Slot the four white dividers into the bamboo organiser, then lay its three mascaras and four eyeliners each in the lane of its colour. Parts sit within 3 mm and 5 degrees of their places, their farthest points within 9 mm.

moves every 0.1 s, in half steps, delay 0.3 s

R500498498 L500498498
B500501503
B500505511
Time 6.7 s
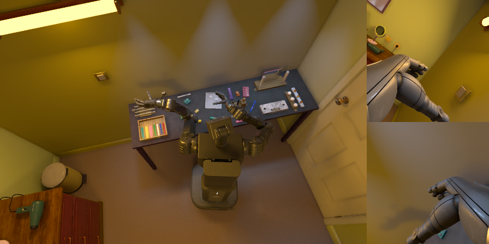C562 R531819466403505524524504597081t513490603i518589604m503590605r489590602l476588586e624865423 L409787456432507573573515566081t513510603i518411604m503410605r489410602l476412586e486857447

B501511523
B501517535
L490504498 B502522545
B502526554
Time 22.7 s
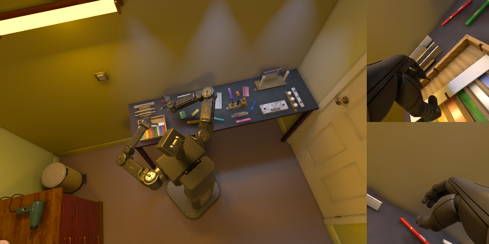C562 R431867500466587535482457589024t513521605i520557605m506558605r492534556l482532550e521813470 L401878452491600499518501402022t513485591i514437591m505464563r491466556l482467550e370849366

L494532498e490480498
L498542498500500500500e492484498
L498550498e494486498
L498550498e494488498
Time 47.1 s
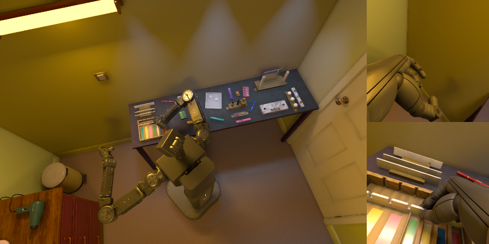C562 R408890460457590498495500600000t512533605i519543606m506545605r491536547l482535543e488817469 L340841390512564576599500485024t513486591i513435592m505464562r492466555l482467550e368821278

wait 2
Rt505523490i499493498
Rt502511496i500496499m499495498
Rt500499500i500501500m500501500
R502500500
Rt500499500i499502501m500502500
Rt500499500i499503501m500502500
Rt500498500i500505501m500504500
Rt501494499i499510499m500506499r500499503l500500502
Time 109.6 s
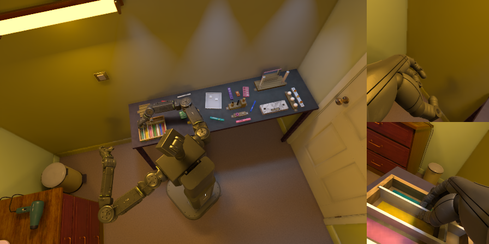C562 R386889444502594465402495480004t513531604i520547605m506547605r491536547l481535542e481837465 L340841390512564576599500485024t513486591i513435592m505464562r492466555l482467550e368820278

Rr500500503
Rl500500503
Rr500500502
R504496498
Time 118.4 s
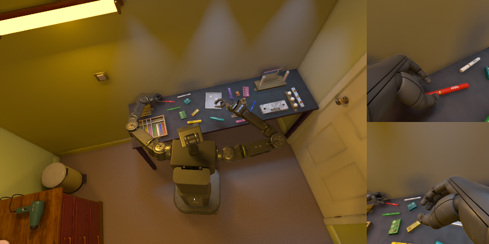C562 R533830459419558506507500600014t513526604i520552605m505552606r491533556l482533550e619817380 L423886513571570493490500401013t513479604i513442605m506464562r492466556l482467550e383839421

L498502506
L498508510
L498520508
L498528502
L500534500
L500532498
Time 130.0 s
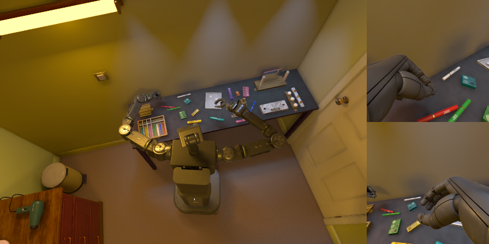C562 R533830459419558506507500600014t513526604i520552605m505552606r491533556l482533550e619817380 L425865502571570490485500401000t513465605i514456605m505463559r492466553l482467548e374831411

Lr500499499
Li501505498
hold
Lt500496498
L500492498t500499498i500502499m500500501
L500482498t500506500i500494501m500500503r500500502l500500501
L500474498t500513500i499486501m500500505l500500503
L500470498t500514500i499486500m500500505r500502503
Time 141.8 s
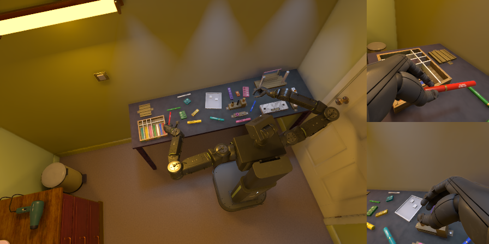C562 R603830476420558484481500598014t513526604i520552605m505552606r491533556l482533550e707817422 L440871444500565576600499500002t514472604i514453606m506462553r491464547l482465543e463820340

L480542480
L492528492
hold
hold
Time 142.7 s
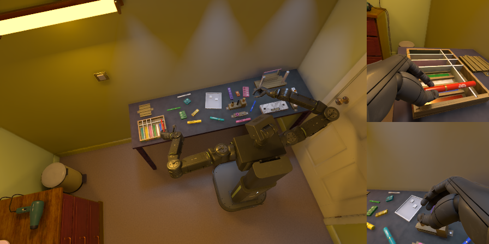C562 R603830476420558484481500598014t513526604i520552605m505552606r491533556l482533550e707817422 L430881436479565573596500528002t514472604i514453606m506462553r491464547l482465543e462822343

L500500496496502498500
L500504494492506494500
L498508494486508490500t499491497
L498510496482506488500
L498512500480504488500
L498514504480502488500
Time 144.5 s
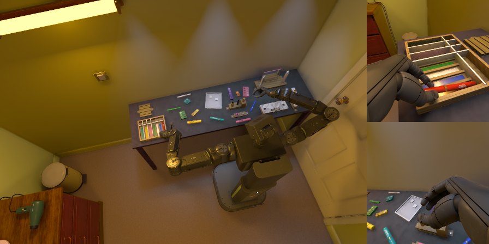C562 R603830476420558484481500598014t513526604i520552605m505552606r491533556l482533550e707817422 L430885436490580559596494525002t513473604i514454605m506462553r491464547l482465543e461822346

hold
hold
hold
Lt501493498i501506498
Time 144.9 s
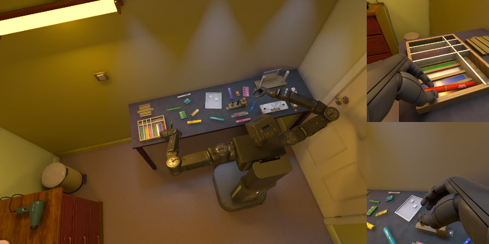C562 R603830476420558484481500598014t513526604i520552605m505552606r491533556l482533550e707817422 L430885436489581558596494528002t513473604i514454605m506462553r491464547l482465543e461822347

Lt500498499i500502499
Lt500501500i500499500
Lt500501500i500499500
Lt500502500i500498500
Lt500502500i499498500
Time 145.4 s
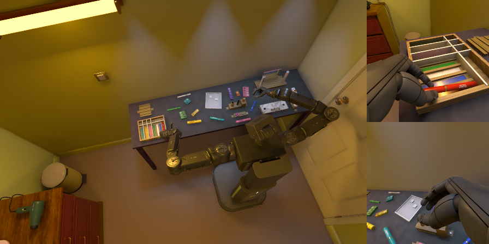C562 R603830476420558484481500598014t513526604i520552605m505552606r491533556l482533550e707817422 L429885436488581558596494528003t513473604i513453606m506462553r491464547l482465543e461822347

Lt500506500i499493500m500500501r500501501l500501501
Lt500503500i499493500m500499503r500502503l500500502
Lt500501500m500501504r500502505l500502504
Lm500502507l500501502
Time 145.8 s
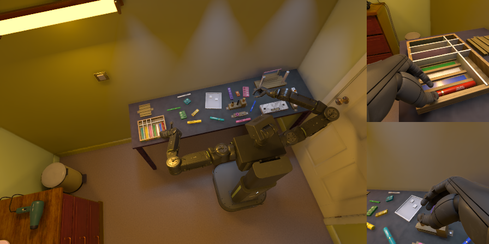C562 R603830476420558484481500598014t513526604i520552605m505552606r491533556l482533550e707817422 L430885436488581558596494528006t513475604i513451606m506462553r491464547l482465543e461822347

Lm500501504l501502504
L502492498m499499503r500500502l501501503
L504484500500502500500m499500502l501501503
L516474504500508502500m500501503r500500502
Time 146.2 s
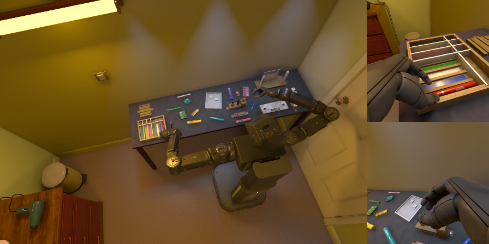C562 R603830476420558484481500598014t513526604i520552605m505552606r491533556l482533550e707817422 L430885436488581558596494528011t513477604i512444606m506463558r492466552l482466546e461822347

L534470509502518502500r500500502l500500501
L562476517504536502500
L590488525506554502500
L609496532506568502500r500500501
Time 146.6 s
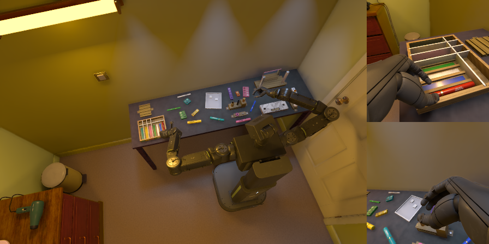C562 R603830476420558484481500598014t513526604i520552605m505552606r491533556l482533550e707817422 L430884436489581558596494527011t513477604i512444606m505463561r492466554l482468549e461822347

L617500536506576502500
L621502536506582500500
L623502538508584500500
L623500538508584498500
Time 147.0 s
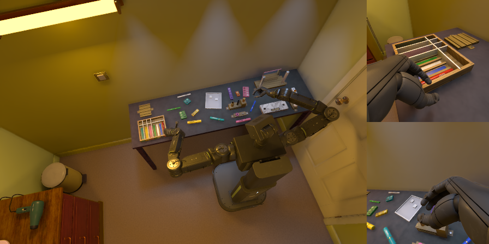C562 R603830476420558484481500598014t513526604i520552605m505552606r491533556l482533550e707817422 L443881440503579561600495502011t513477604i512444606m506464562r492466555l482467550e462821343

L625500538508582498500
L625502540508582496500
L625502542508584496500
L625504542506584494500
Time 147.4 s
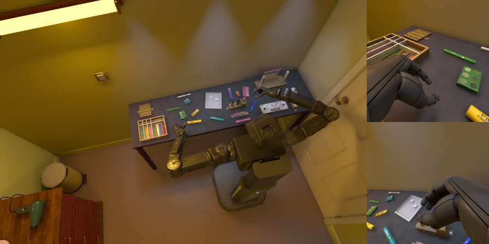C562 R603830476420558484481500598014t513526604i520552605m505552606r491533556l482533550e707817422 L466881448533577554588496452011t513477604i512444606m506464562r492466556l482467550e462820344

L625502542506584494500
L625500544508582494500
L625500546508582494500
L627500546506582492500e498544608
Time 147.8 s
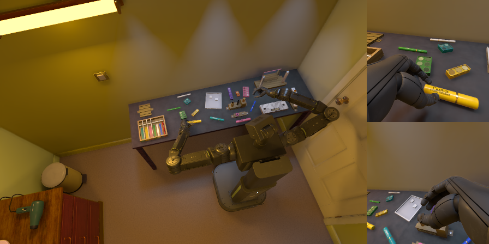C562 R603830476420558484481500598014t513526604i520552605m505552606r491533556l482533550e707817422 L484882453553575538561496421011t513477604i512444606m506464562r492466556l482467550e460821350

L629500546506582490500e506546616
L623500542506576492500e516548620
L613502538504566492500
L586504527502548494500
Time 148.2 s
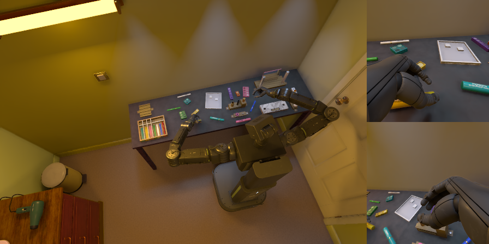C562 R603830476420558485481500598014t513526604i520552605m505552606r491533556l482533550e707817422 L507883461568572508514497401011t513477604i512444606m506464562r492466556l482467550e459829369

L558504517502532496500
L530502506
hold
hold
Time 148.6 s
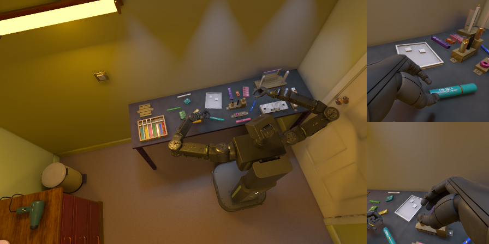C562 R603830476420558484481500598014t513526604i520552605m505552606r491533556l482533550e707817422 L523883466570570486481499402011t513477604i512444606m506464562r492466556l482467550e462835382

hold
hold
hold
hold
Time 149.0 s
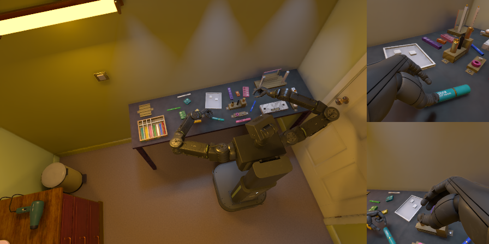C562 R603830476420558484481500598014t513526604i520552605m505552606r491533556l482533550e707817421 L527884467570569482474500403011t513477604i512444606m506464562r492466556l482467550e463837385

L498500498
hold
L498500500
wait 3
L502502496t500502500i500498500
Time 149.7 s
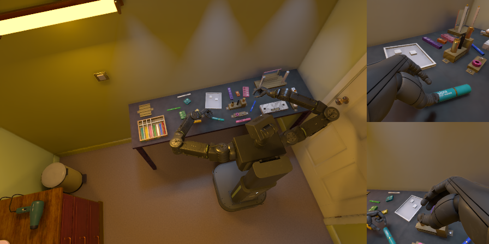C562 R603830476420558484481500598014t513526604i520552605m505552606r491533556l482533550e707817422 L527884467570569482475500403011t513477604i512444606m506464562r492466556l482467550e463837385

L504506496500498500500t500506500i500494500
L502518496
L502530496
L500538498
L500540498
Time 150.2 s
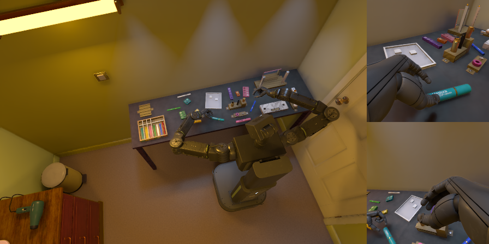C562 R603830476420558484481500598014t513526604i520552605m505552606r491533556l482533550e707817422 L527885467570569482475500403015t513480604i513441606m506464562r492466556l482467550e463837385

L500532498
L500520498
L500510498
hold
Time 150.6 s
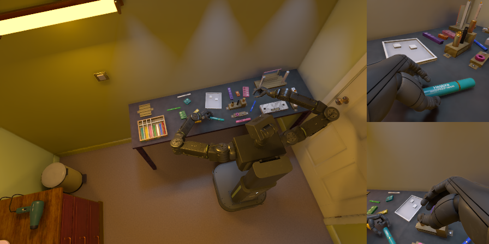C562 R603830476420558484481500598014t513526604i520552605m505552606r491533556l482533550e707817422 L527891467570569482475500403019t513483604i512438606m506464562r492466556l482467550e464839386

hold
hold
Lt500497500i500504500
Lt500495500i500506500
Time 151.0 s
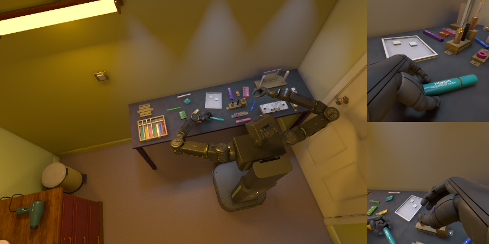C562 R603830476420558484481500598014t513526604i520552605m505552606r491533556l482533550e707817422 L527893467570569482475500403019t513483604i512438606m506464562r492466556l482467550e464841386

Li500506500
Lt500496500i500507500
Lt500496500i501507500
Lt500496500i501507500
Lt500499500i501503499
Lt500495499i501507498m500499499r500500499
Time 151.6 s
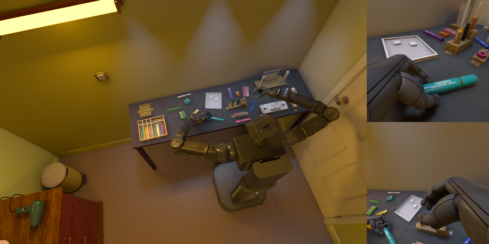C562 R603830476420558484481500598014t513526604i520552605m505552606r491533556l482533550e707817422 L527893467570569482475500403012t513478604i513444606m506464562r492466556l482467550e464841386

Lt500490497i501511496m500500497r500500497l501500498
Lt501489497
L502498498t501488497i501511497m500500497
L502494498m500500497r500500498l501500498
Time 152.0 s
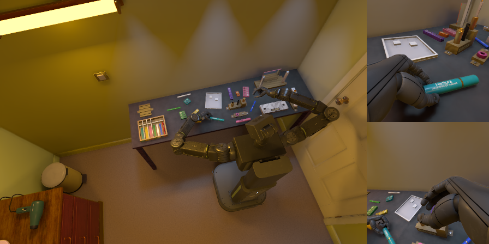C562 R603830476420558484481500598014t513526604i520552605m505552606r491533556l482533550e707817422 L527893467570569482475500403010t513478605i513448606m506463562r492466555l482467550e464841386

L502486498r500500498
L500470498i502512496m500500497r500500498l500500498
L498452498
L490434496500496500500m500500497r500500498l500500498
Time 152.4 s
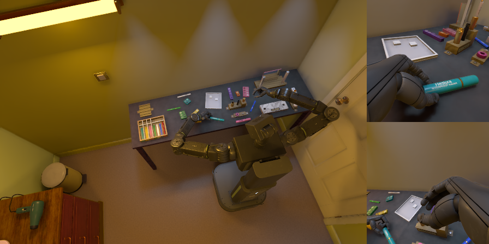C562 R603830476420558484481500598014t513526604i520552605m505552606r491533556l482533550e707817422 L527893467570569482475500403009t513477604i513448606m506463558r492467552l483467547e464841386

L474424490500492500500
L444422481500480500500
L414428471500468500500i502511496m500499498r500499498l500499499
L389446464500456500500
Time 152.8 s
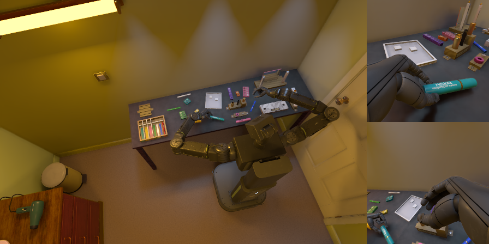C562 R603830476420558484481500598014t513526604i520552605m505552606r491533556l482533550e707817422 L526885466570570483476500403009t513477605i513449606m506463555r492467550l482467545e462836384

L373464458500450500500
L367478456500446500500
L365486456500444500500
L367490456500442500500
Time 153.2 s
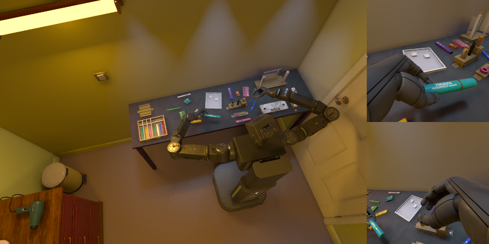C562 R603830476420558484481500598014t513526604i520552605m505552606r491533556l482533550e707817421 L512874463572570496495500400009t513477605i513449606m506462553r492466548l482466544e459828368

L367492456500442500500e511462416
L367492456500442500500e513470422
L367490456500444500500e517470432
L367490456500444500500
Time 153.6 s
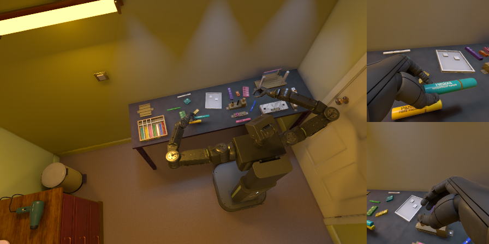C562 R603830476420558484481500598014t513526604i520552605m505552606r491533556l482533550e707817422 L493872457570570516523500403009t513477605i513449605m506462553r492466548l482466544e459822356

L367492456500442500500
L367492456500442500500
L369492456500442500500
L371492458500444502500t502488497r500499499l500499499
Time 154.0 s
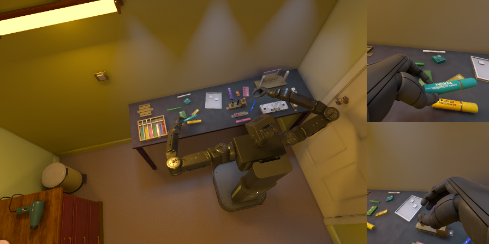C562 R603830476420558484481500598014t513526604i520552605m505552606r491533556l482533550e707817422 L470871451561569538553500415009t513477605i513449605m506462553r492466548l482466544e462817344

L375492458500446502500
L377490460500446500500
L377490462502446500500
L375490464502444502500i501510497r499499499l500499500
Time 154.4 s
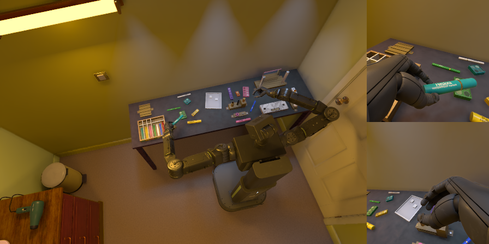C562 R603830476420558484481500598014t513526604i520552605m505552606r491533556l482533550e707817422 L448870444546569555577499437009t513477605i513449605m506462553r492466548l482466544e464810339

L371490464500442502500
L369490462500442502500
L369492462500442502500
L371500462500442502500
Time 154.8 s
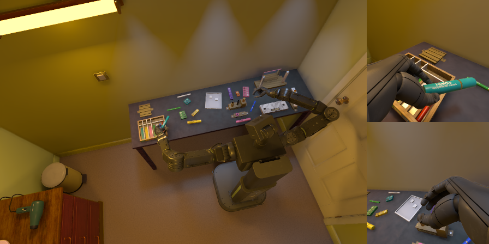C562 R603830476420558484481500598014t513526604i520552605m505552606r491533556l482533550e707817422 L424868437524569568594499467009t513477605i513448606m506462553r492465547l482465543e466792351

L373510462500444500500
L387528466500450500500e490524594
L406544470500460500500e489538590
L436556479500472502500
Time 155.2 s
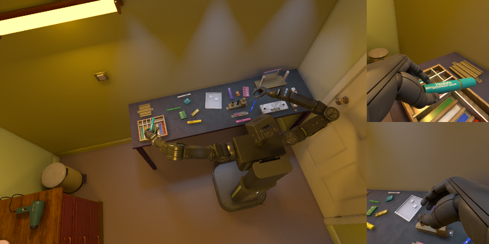C562 R603830476420558485481500598014t513526604i520552605m505552606r491533556l482533550e707817422 L404867432504569572600500494009t513477605i513448606m506462553r491464547l482464543e466789360

L464558487
L486548492
L496532494
L500516496500498500500
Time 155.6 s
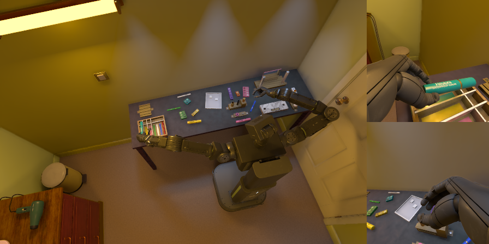C562 R603830476420558485481500598014t513526604i520552605m505552606r491533556l482533550e707817422 L387874427487569571598500519009t513477605i513448606m506462553r491464547l482464543e463796375

hold
L502500498
hold
hold
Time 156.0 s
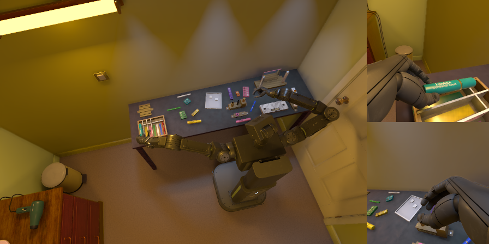C562 R603830476420558484481500598014t513526604i520552605m505552606r491533556l482533550e707817422 L385880427485569571598500521009t513477605i513448606m506462553r491464547l482464543e463799376

hold
hold
L504496498
hold
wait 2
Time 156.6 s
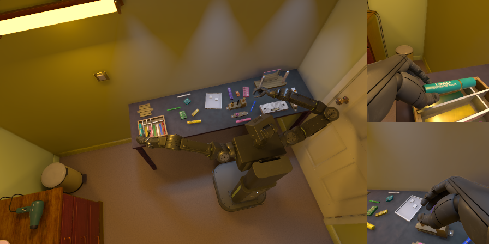C562 R603830476420558484481500598014t513526604i520552605m505552606r491533556l482533550e707817422 L385880427485569570598500521009t513477605i513448606m506462553r491464547l482464543e463799376

hold
L502500498498500500500
L502504498494500498500
L500510498490500498500
L500514498486500498500
L500516500484500498500
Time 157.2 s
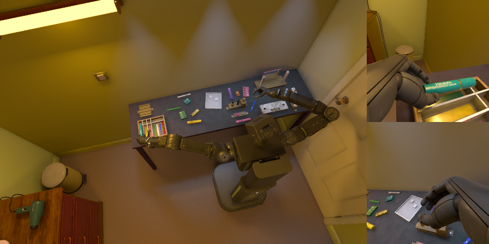C562 R603830476420558484481500598014t513526604i520552605m505552606r491533556l482533550e707817422 L385880427485570570598500521009t513477605i513448606m506462553r491464547l482464543e463799377

L500518504484500498500
L500516506486500498500e505510538
L500512504490500498500e506508530
L502508502e504506520
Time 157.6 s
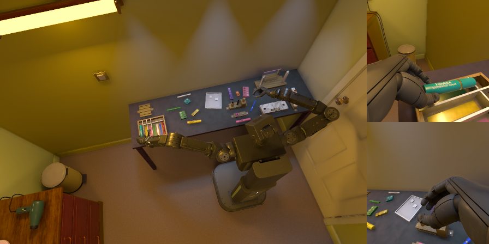C562 R603830476420558484481500598014t513526604i520552605m505552606r491533556l482533550e707817422 L385882426486574565598500521009t513477605i513448606m506462553r491464547l482464543e463799380

Le502504512
L502498498498500500500
L502498498
hold
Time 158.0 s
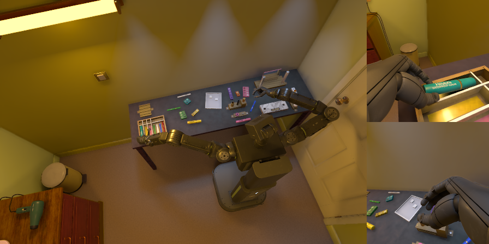C562 R603830476420558484481500598014t513526604i520552605m505552606r491533556l482533550e707817422 L385885427487579560598500521009t513477605i513448606m506462553r491464547l482464543e464801384

hold
hold
Lt501494499i501506499
Lt501500500i500501500
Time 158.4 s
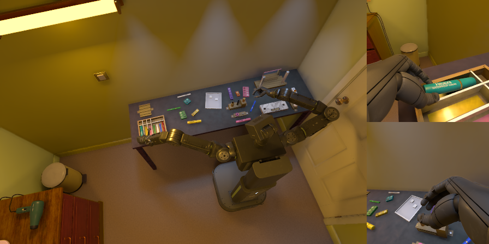C562 R603830476420558484481500598014t513526604i520552605m505552606r491533556l482533550e707817422 L385885427487579560598500521009t513477605i513448606m506462553r491464547l482464543e464801385

Lt500501500i500499500
Lt500502500i500499500
Lt500502500i500498500
Lt500503500i500497500
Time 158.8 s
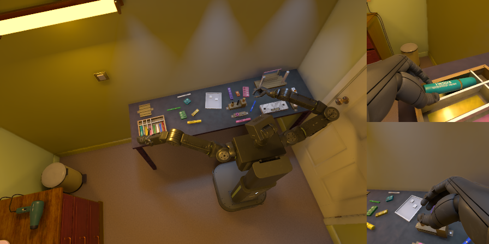C562 R603830476420558484481500598014t513526604i520552605m505552606r491533556l482533550e707817422 L385885427487579560598500521010t514477605i513447606m506462553r491464547l482464543e464801385

Lt500505500i500493499m500501504r500501503l500502502
Lt499503500m500500505l500501502
Lt499501500m500500505r500502506l501502505
Lm499500505r500500504l500501502
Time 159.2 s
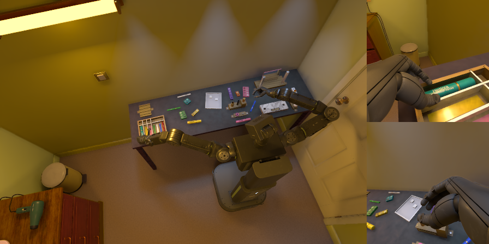C562 R603830476420558484481500598014t513526604i520552605m505552606r491533556l482533550e707817422 L385885427487579560598500521014t514480605i513444606m506462553r491464547l482465543e464801385

L502494498m499500504r500500502l501502503
L502488498m500501504r500500502l501501502
L510478502500504500500m500500502
L526470506502512500500e508468488
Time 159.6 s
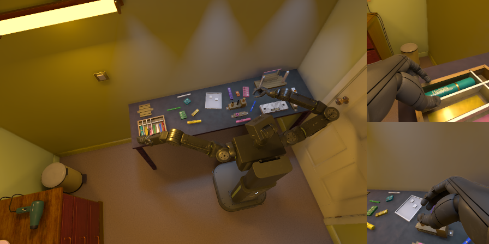C562 R603830476420558484481500598014t513526604i520552605m505552606r491533556l482533550e707817422 L385885427487579560598500521019t513482605i513439605m506463558r491466552l482467547e464801385

L552470515502524500500m500500501r500500502l500500501
L584480523504540500500
L607490532504554500500i500501500
L625498538506566500500l500499501
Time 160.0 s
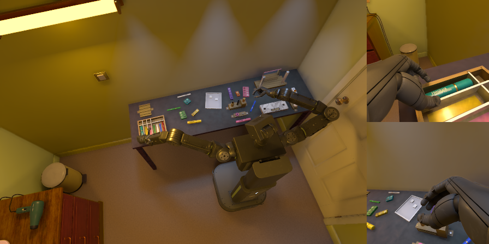C562 R603830476420558484481500598014t513526604i520552605m505552606r491533556l482533550e707817422 L386883428488579560598500519018t513482605i513439605m505463562r491466554l482468549e465798384

L633500542506572498500e488506404
L637502546508574498500
L637502546508574496500
L637502548508574496500
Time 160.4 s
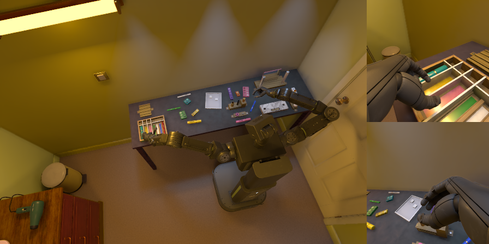C562 R603830476420558484481500598014t513526604i520552605m505552606r491533556l482533550e707817422 L402881432504578562600500493018t513482605i513439605m505464562r491466555l482468550e465793376

L639502546506574496500
L641502546506576496500
L641504544504576494500
L639504544504576494500e505494568
